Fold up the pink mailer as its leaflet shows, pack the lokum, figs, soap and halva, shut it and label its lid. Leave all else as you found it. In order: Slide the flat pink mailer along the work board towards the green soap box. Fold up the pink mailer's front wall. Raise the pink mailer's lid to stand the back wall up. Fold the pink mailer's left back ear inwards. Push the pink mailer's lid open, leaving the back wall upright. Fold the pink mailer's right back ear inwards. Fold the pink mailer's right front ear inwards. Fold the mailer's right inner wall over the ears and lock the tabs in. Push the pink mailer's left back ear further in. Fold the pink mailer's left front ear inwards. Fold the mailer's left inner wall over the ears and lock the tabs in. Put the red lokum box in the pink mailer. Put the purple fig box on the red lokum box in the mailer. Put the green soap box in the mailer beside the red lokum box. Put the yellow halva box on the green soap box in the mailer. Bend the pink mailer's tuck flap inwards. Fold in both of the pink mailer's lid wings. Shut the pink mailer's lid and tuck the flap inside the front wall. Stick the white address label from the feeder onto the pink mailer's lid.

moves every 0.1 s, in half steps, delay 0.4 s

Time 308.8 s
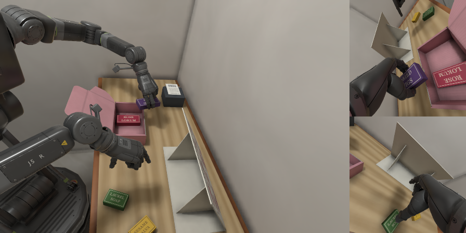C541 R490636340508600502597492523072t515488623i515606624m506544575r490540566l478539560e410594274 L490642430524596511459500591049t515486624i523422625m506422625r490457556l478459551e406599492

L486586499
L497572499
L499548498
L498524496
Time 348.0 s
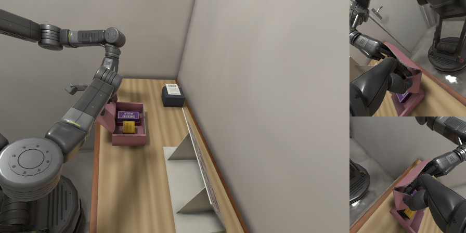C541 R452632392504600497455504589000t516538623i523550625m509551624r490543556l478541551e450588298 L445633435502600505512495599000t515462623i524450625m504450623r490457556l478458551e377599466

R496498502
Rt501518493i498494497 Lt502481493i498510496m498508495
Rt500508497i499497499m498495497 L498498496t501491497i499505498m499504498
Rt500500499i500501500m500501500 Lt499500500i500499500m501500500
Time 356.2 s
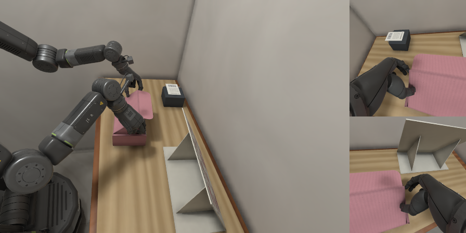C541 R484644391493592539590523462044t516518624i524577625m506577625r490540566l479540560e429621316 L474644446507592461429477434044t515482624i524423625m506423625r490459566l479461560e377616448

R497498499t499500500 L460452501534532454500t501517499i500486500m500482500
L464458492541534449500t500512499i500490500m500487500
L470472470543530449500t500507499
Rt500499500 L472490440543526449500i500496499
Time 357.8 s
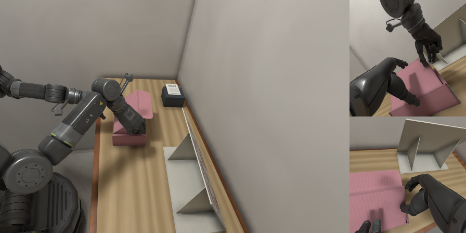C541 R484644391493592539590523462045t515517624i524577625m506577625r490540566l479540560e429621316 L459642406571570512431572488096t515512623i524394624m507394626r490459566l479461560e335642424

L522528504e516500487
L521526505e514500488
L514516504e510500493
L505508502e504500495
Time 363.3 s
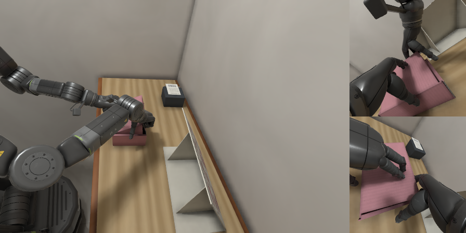C541 R491655397498600499548502588096t515487623i522608623m506606625r490540566l479540560e442606309 L469652408549587509415550485096t515512623i524394624m506392626r490459566l479461560e353638430

R501484506496496527500 L495498507503502485500m500506501e482504501
R505486504496498527500i503498500 L496498505503500489500t500498501m499507501e488502502
R505490504497498524500i502499500 Lm499506501
R502494504497498515500i502501499 L502500504497500504500m499506500
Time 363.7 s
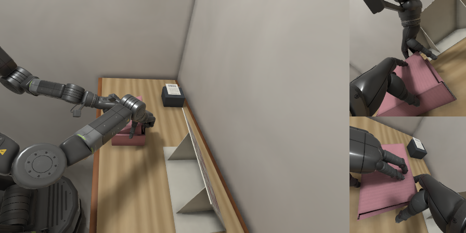C541 R490654398490599498546507589096t515487623i527601626m506606625r490540566l479540560e444604312 L469653408553584509417554486096t515513623i524394624m507384625r490459566l479461560e350639429

Ri501501500 L504504503499500510500t499496501m499506500
Ri500499500 L506506503499500514500t499495502m499507501
Ri499499500 L506508503498500517500m499507501
Ri499497500 L506506503496500518500t499494502m500507501
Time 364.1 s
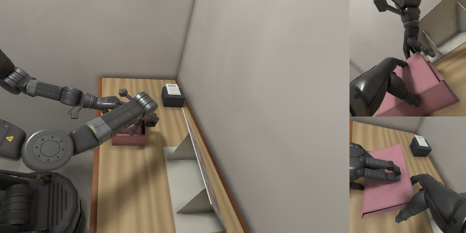C541 R491652398472596496543517588096t515488623i528599626m506606625r490540566l479540560e445599320 L469653409558581510420559487096t516515622i524394624m507389625r490459566l479461560e349639430

Ri498496501 L504508503497500515500m500507501
Ri498493502 L501506502499500510500t499493502m500507502
R496494502i499492503 Lm499508502
Ri500491502 Lt498493502
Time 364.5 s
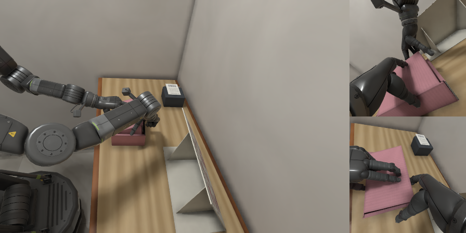C541 R491652399470595495543518588096t515488623i526602625m506606625r490540566l479540560e445599321 L470654409551586509415551486096t516515622i524394624m506391624r490459566l479461560e353637432

Ri501493502 L498502501499500503500t498493502
Lt498492502m500509502
Ri502494501
R504490498501500497500 Lm500510502
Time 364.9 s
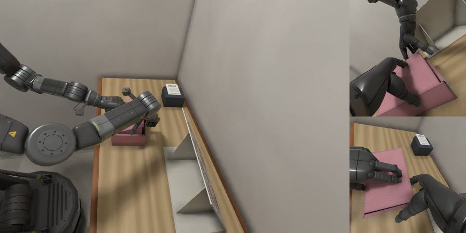C541 R491652399471595495543518588096t515487623i522601626m506606625r490540566l479540560e445599321 L470654409546588508413547486096t516514622i524394624m506391625r490459566l479461560e355636432

R516478496502502492500 Lt498492502
R521462484503506485500i502494501 L501502502500500504500
R508450464505512479500i501499501e508500423 L503504501499500510500t498492502m500506501
R489444447506518477500i500507499e503504392 L504506500497502515500m500504500
R476438431508522473500i500510498 L504508500496502518500m500503500
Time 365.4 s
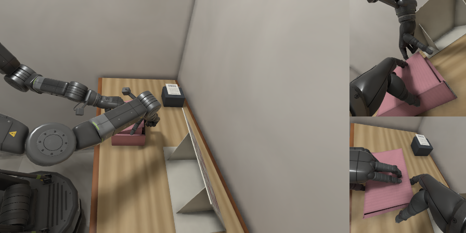C541 R491651399472596495544517588096t515487623i523599626m506606625r490540566l479540560e445599320 L470654409546588508413547486096t515513623i524394624m506394626r490459566l479461560e355636432

R469430421509524470500 L505508502496502522500m500502500
R468434428509522475500 L507510501495502525500m500501500
R473446446506516481500i500502499 L507512501496502527500m501500500
R485466467502510487500 L508512502495500525500t499495501m501499500
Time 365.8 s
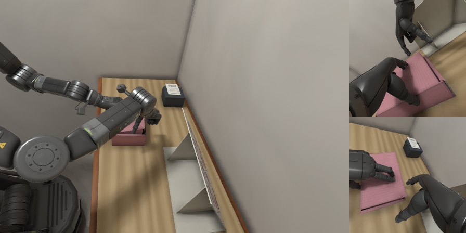C541 R493641391486599501554507584096t515488623i524600626m506606625r490540566l479540560e446599300 L471656409539592506410540485096t515511623i524394624m506398626r490459566l479461560e358635433

R493484488 L506512503496500522500t499496500m501498500
L505508504497500515500t499497500m501497500
R499498503 L502504504t500497500m501497500
L499486503t500498500m500497500
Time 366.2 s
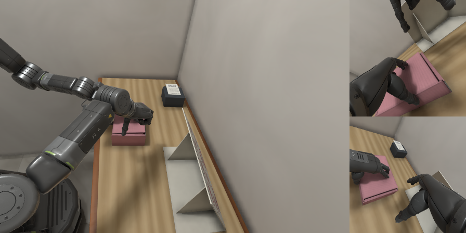C541 R488629377504600507565492575096t515487623i524603625m506606625r490540566l479540560e442598283 L471658409523597504404523485096t514510624i524394624m506398626r490459566l479461560e366631434

L498456501501502497500t500498500m500497500
L496420509501500490500e507482535
L485400519503500485500t500497501e501480549
L469408548503500480500t501502501e476492552
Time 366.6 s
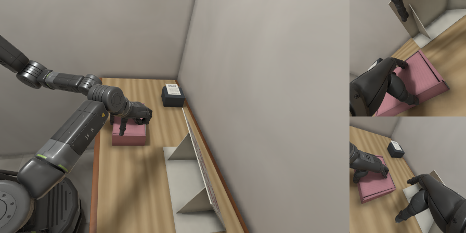C541 R487629377506600506566491575096t515487623i524601626m506606625r490540566l479540560e442598283 L471658409515599503402515484096t515509623i524394624m507395625r490459566l479461560e368630433

L451434578502498478500t501504500e440504557
L441454602504496478500
L439462610506496477500
L440466612506496477500t500501500
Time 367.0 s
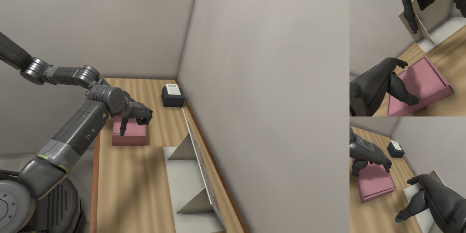C541 R488629377505600506566492575096t515487623i524601626m506606625r490540566l479540560e442598283 L470643412523597504404524485096t515507623i524394624m507393625r490459566l479461560e367628441

L441468609505496475500
L441466609505496475500
L439466610506496477500
L441466609506496477500
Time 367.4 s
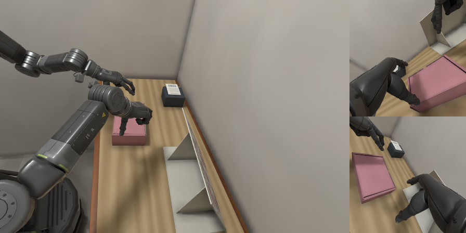C541 R487629377505600506566492575096t515487623i524601626m506606625r490540566l479540560e442598283 L458632436541591508410541483096t515512623i524394624m507393625r490459566l479461560e349627456

L441466609506496477500e400452542
L448470594505498479500
L459476572503498485500
L475486543501498490500
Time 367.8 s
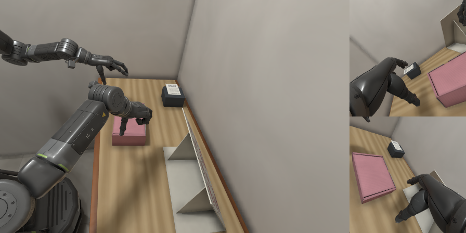C541 R487629377505600506566492575096t515487623i524601626m506606625r490540566l479540560e442598283 L448626456554583512418555483096t515512623i524394624m507393625r490459566l479461560e327622467

L492494518
L499498503
hold
hold
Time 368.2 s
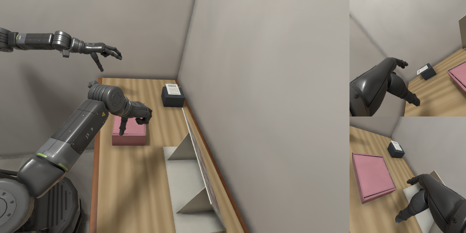C541 R487628377506600506566492575096t515487623i524601626m506606625r490540566l479540560e442598283 L439620474564575515427566483096t515512623i524394624m507393625r490459566l479461560e313614472

B500500499
B502501491
B504503477
B507504461
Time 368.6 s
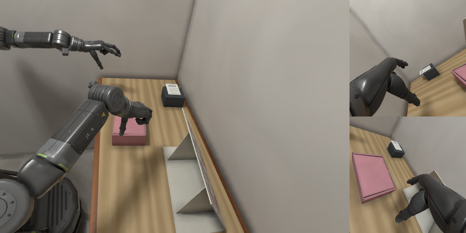C541 R487629377505600506566492575096t515487623i524601626m506606625r490540566l479540560e442598283 L439620476565575515427567483096t515512623i524394624m507393625r490459566l479461560e313614472

B510505448
B512506438
B513507432
B513507429
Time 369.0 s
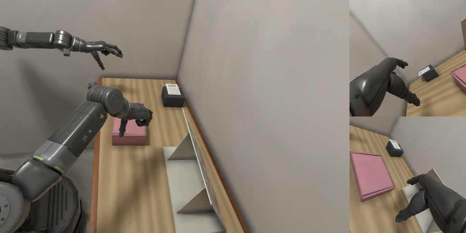C541 R489628369506600506571492570096t515487623i524601626m506606625r490540566l479540560e438598279 L447620471566574511427567488096t515512623i524394624m507393625r490459566l479461560e321614475

B513507430
B512507433
B511506442
B509505451
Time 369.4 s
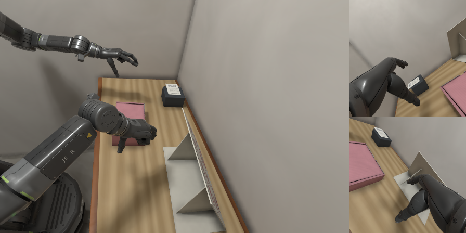C541 R493629346507600505583492555096t515487623i524601626m506606625r490540566l479540560e425598267 L472620454567575498425567502096t515512623i524394624m507393625r490459566l479461560e349614483

B507504465
B503502481
hold
hold
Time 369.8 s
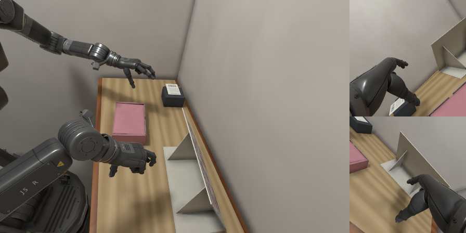C541 R492629324508600503592492539096t515487623i524601626m506606625r490540566l479540560e410598259 L491620434565575486427567516096t515512623i524394624m507393625r490459566l479461560e375614485

hold
hold
hold
hold
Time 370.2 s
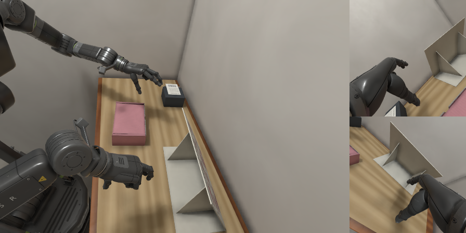C541 R491629320508600503593492536096t515487623i524601626m506606625r490540566l479540560e407598258 L494620430564575484428567518096t515512623i524394624m507393625r490459566l479461560e380614485

hold
hold
R497502499 L497502499
R499516498e498532508 L499516498e497528490
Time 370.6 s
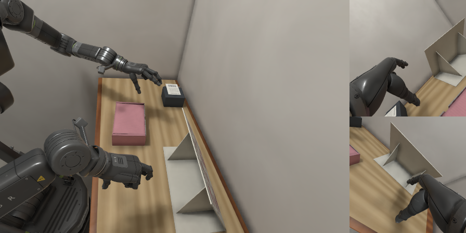C541 R491629320508600503593492536096t515487623i524601626m506606625r490540566l479540560e408598258 L494620430565575484428567518096t515512623i524394624m507393625r490459566l479461560e380614485

R499534498e497562515 L499534498e496552484
R497552499e497578515 L499550498e495566482
R498552501500500500500e498574513 L500550500e494564485
R500550500e499568512 L500546500e497562486
R500540500e501564511 L497538499e499556489
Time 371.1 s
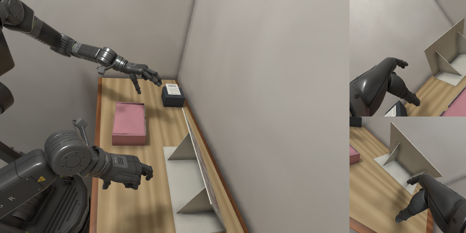C541 R491631320508600503593491536096t515487623i524601626m506606625r490540566l479540560e407604259 L494623430565575483428567518096t515512623i524394624m507393625r490459566l479461560e379619483

R499522498e505556509 L497524499e503550494
Re504536507 Le503530494
hold
L500494500
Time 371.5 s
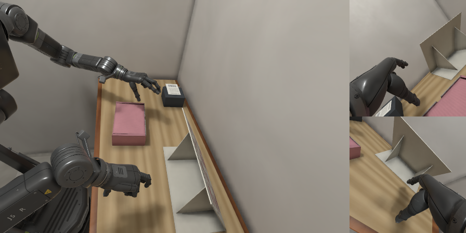C541 R491642321508600503593492536096t515487623i524601626m506606625r490540566l479540560e407619262 L494634430564575483428567518096t515512623i524394624m507393625r490459566l479461560e378632480

hold
hold
hold
Li499500500m499503500
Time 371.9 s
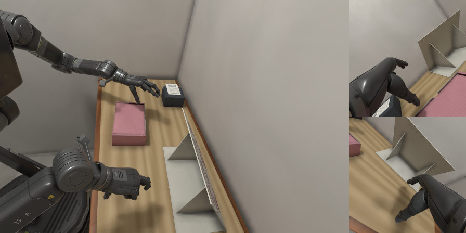C541 R491644320508600503593492536096t515487623i524601626m506606625r490540566l479540560e407623263 L494635430565574484428567518096t515512623i524394624m507393625r490459566l479461560e379636480

Li497500500m498520498
Li494500500m498548483
Li493500500m500557459
Lm501541454
Li497500500m502516466
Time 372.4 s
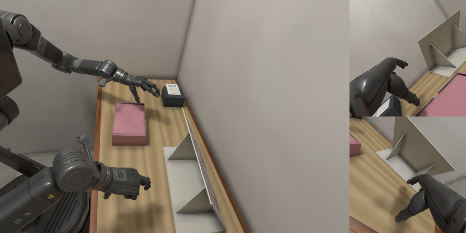C541 R491644320508600503593492536096t515487623i524601626m506606625r490540566l479540560e407623263 L494636430565575484428567518096t515512623i522394624m505406624r490459566l479461560e379636480

Lm501503486
Lm500500496
Rt500501500i500502499m500499500 Lt500499500i500501500m500500499
Rt500506502i500496500m500493500 L502498521501496497500t500494501i500506501
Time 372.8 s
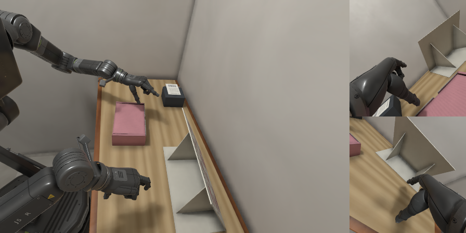C541 R491644320508600503593492536096t515487623i524601626m506606625r490540566l479540560e407623263 L494636430565575484428567518071t515512623i516395624m506456577r490459566l479461560e379636480

Rt500512501i500491499m500488500 L506498554501490493500t500489501i500511501
Rt500515501m500488500 L512502589501484488500t500485501i500515501
Rt500512500m500488500 L515504612499482485500t500487500i500514500
Rt500510500i500495499m500488500 L513510620499480485500t500488500i500514500
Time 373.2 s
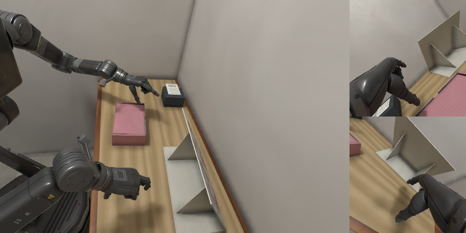C541 R491644320508600503593492536094t515491624i524597627m506602625r490540566l479540560e407623263 L494635433566574485428568517066t515508624i515399625m506456575r490459566l479461560e378636480

Rt500512500i500489500m500488500 L510518624500478484500t499487500i499513500
Rt500512500i500486500m500488500 L505530620500478484500t500486500i500513500
Rt500510500i500487500m500488500 L503538619500478484500t500488500i500512500
Rt500509500i500488500m500488500 L502540617500478484500t500491500i500505500
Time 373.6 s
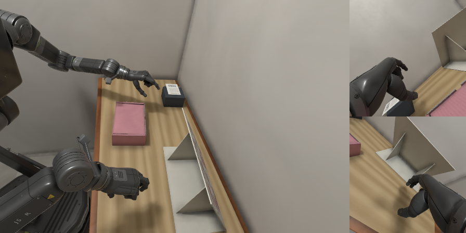C541 R491644320508600503593492536070t515505625i524591625m506589625r490540566l479540560e407623263 L497636454573568492433574509043t516494624i515415625m506456575r490459566l479461560e372635481

Rt500509500i500488500m500488500 L502540617500478484500t500499500i500504500
Rt500509500i500488500m500488500 L509542613500478484500t500498500
Rt500510500i500488500m500488500 L517542604499480485500
Rt500511500i500490500m500495500 L529534575499486489500t500494499i500506499m500500498r500500499l500500499
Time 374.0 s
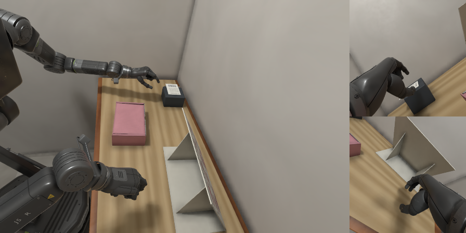C541 R491644320508600503593492536041t515518625i524574625m506574625r490540566l479540560e407623263 L499643479581559504441581499021t515479624i515429625m506456575r490459566l479461560e368639477

Rt500511500i500495500m500494500 L535522540t500498500i500501500m500500499r500501500l501500500
Rt500505500i500497500 L529510512502498499500t500496500i500503500
R499498498m500499500 Lt500501501i500498501m500500501r500500501
Rt500501500m500499500 Lt500501500
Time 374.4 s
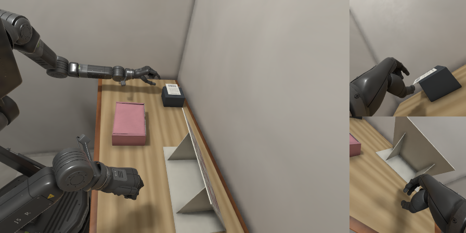C541 R491644321508600503593492536016t515529625i524560625m506560625r490540566l479540560e407623263 L503652501585550514450586491018t515477624i515431625m506456574r490459566l479461560e375641474

Rt500502500
hold
hold
L511508499
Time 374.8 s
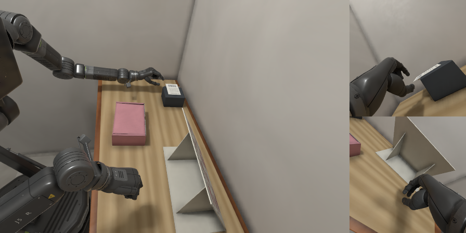C541 R491644321508600503593492536008t515535625i524557625m506558626r490540566l479540560e407623263 L507653502585550515451587491016t515475625i515431626m506457574r490460566l479461560e380641474

L522518499
L530518502
L534510504
L532502505
L527498504
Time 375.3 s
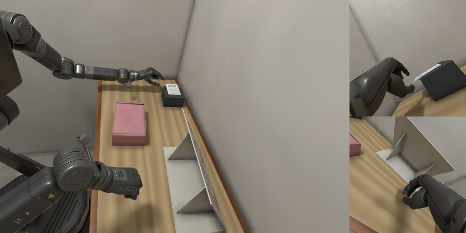C541 R491644321508600503593492536005t515537625i524557625m506557626r490540566l479540560e407623263 L508655502585550515451587491017t515476624i515431626m506457574r490460566l479461560e383641473

L514496501
hold
hold
hold
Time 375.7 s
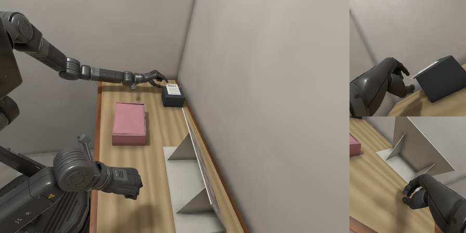C541 R491644321508600503593492536005t515537625i524557625m506557626r490540566l479540560e407623263 L515657503585550515451587491017t515476624i515431626m506457574r490460566l479461560e391639472

hold
hold
L498496496
hold
hold
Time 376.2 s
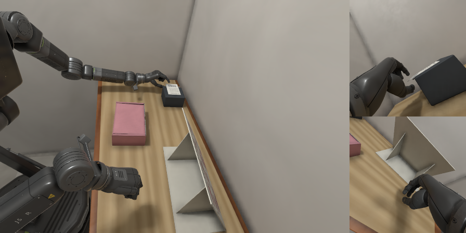C541 R491644321508600503593492536005t515537625i524557625m506557626r490540566l479540560e407623263 L516657503585550515451587491017t515476624i515431626m506457574r490460566l479461560e391639472

hold
Lt500495500i500506500
hold
Lt500495500i500506500
Lt500496500i500506500
Lt500496500i501506500
Lt500496500i501507500
Lt500496500i501507500
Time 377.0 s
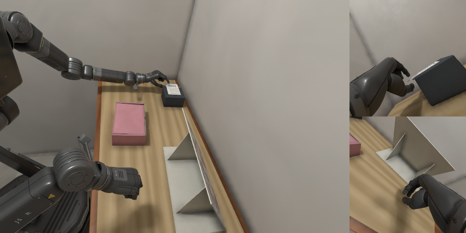C541 R491644321508600503593492536005t515537625i524557625m506557626r490540566l479540560e407623263 L516657503585550515451587491009t515471624i515437626m506457574r490460566l479461560e391639472

Lt500496500i501506500
Lt499496500i500506499
Lt499496500i500504499
Lt500495500i500502499
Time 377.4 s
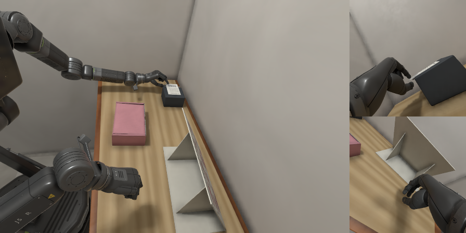C541 R491644321508600503593492536005t515537625i524557625m506557626r490540566l479540560e407623263 L516657503585550515451587491002t515467624i516444626m506456574r490460566l479461560e391639472

Lt500495500
Lt501497499i501505499
Lt501494498i502511497m500500498r500500498l500500498
Lt501491496i503515495m500500497r500500497l500500497
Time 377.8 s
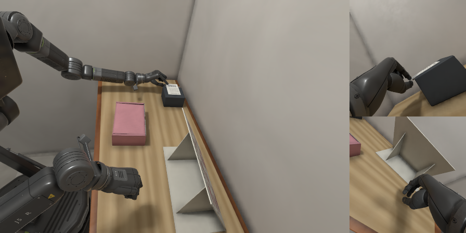C541 R491644321508600503593492536005t515537625i524557625m506557626r490540566l479540560e407623263 L516657503585550515451587491000t515463625i516447626m506456574r490460566l479461560e391639472

Lt501490496i502514495m500500497
Lm500500497r500500497l501500497
Li501512495m500500497r500500497
Lm500500497l501499498
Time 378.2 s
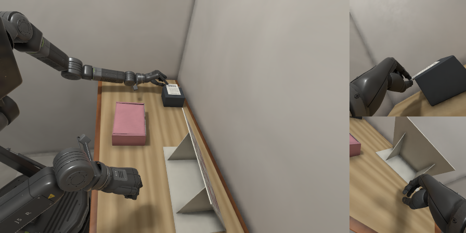C541 R491644321508600503593492536005t515537625i524557625m506557626r490540566l479540560e407623263 L516657503585550515451587491000t515462624i517448626m506456572r490460565l479461558e391639472

Lm500500497r500500497l500500498
Lm500500497l500500498
hold
L496492497m500500497r500499497l500499498
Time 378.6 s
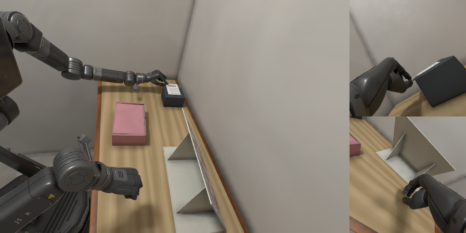C541 R491644320508600503593492536005t515537625i524557625m506557626r490540566l479540560e407623263 L516656503586550515451587491000t515461624i517449626m506456568r490460561l480461555e391639472

L496480497
L496462497
L496440497m500499498r499499499l500499499
L496430500
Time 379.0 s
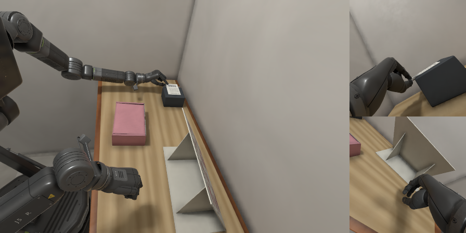C541 R491644321508600503593492536005t515537625i524557625m506557626r490540566l479540560e407623263 L516656503585550515451587491000t515461624i517449626m506456566r491460559l479461553e391639472

L496436500
L499458498r500498499l500499499
L499476498
hold
